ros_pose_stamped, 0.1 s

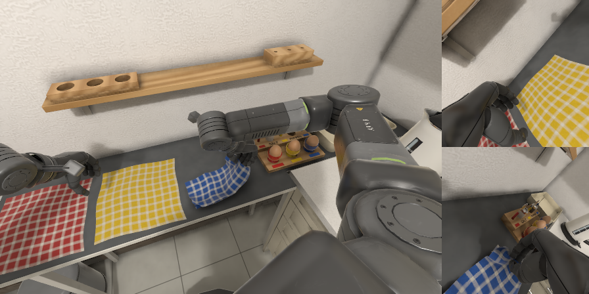R 371 -323 85, 0 0 -100, 15 -99 0, 0, tips 16 44 122, 20 58 124, 5 57 125, -13 54 121, -28 56 109. L 520 74 110, 0 0 -100, -84 54 0, 46, tips 15 -16 124, 21 -77 125, 4 -78 125, -13 -78 122, -27 -81 109. Base. Head -34 46. Camera 59 -46 573, 57 -39 -72, -57 -82 0
right_pose: {position: {x: 0.3714, y: -0.3225, z: 0.0851}, orientation: {x: 0.997, y: 0.076, z: -0.001, w: 0.000}}
right_gripper: {position: 0.0000}
right_thumb: {thumb_x: 0.0156, thumb_y: 0.0435, thumb_z: 0.1219}
right_index: {index_x: 0.0202, index_y: 0.0578, index_z: 0.1241}
right_middle: {middle_x: 0.0045, middle_y: 0.0567, middle_z: 0.1245}
right_ring: {ring_x: -0.0127, ring_y: 0.0538, ring_z: 0.1214}
right_little: {little_x: -0.0279, little_y: 0.0559, little_z: 0.1091}
left_pose: {position: {x: 0.5203, y: 0.0743, z: 0.1104}, orientation: {x: -0.480, y: 0.877, z: 0.000, w: 0.000}}
left_gripper: {position: 0.0465}
left_thumb: {thumb_x: 0.0147, thumb_y: -0.0160, thumb_z: 0.1243}
left_index: {index_x: 0.0209, index_y: -0.0774, index_z: 0.1251}
left_middle: {middle_x: 0.0038, middle_y: -0.0775, middle_z: 0.1251}
left_ring: {ring_x: -0.0127, ring_y: -0.0780, ring_z: 0.1219}
left_little: {little_x: -0.0273, little_y: -0.0807, little_z: 0.1095}
base: {forward: 0.0000, left: 0.0000, turn_left: 0.000}
head: {pan: -0.601, tilt: 0.800}

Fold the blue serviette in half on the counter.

right_pose: {position: {x: 0.3714, y: -0.3227, z: 0.0853}, orientation: {x: 0.997, y: 0.079, z: -0.002, w: 0.001}}
right_thumb: {thumb_x: 0.0163, thumb_y: 0.0524, thumb_z: 0.1183}
right_index: {index_x: 0.0201, index_y: 0.0529, index_z: 0.1224}
right_middle: {middle_x: 0.0047, middle_y: 0.0530, middle_z: 0.1229}
right_ring: {ring_x: -0.0127, ring_y: 0.0537, ring_z: 0.1214}
left_pose: {position: {x: 0.5202, y: 0.0741, z: 0.1104}, orientation: {x: -0.480, y: 0.877, z: 0.000, w: 0.000}}
left_thumb: {thumb_x: 0.0148, thumb_y: -0.0168, thumb_z: 0.1243}
left_index: {index_x: 0.0209, index_y: -0.0782, index_z: 0.1250}
left_middle: {middle_x: 0.0039, middle_y: -0.0776, middle_z: 0.1251}
left_ring: {ring_x: -0.0127, ring_y: -0.0781, ring_z: 0.1219}
left_little: {little_x: -0.0270, little_y: -0.0806, little_z: 0.1087}
base: {forward: 0.0000, left: 0.0001, turn_left: 0.000}
head: {pan: -0.603, tilt: 0.797}
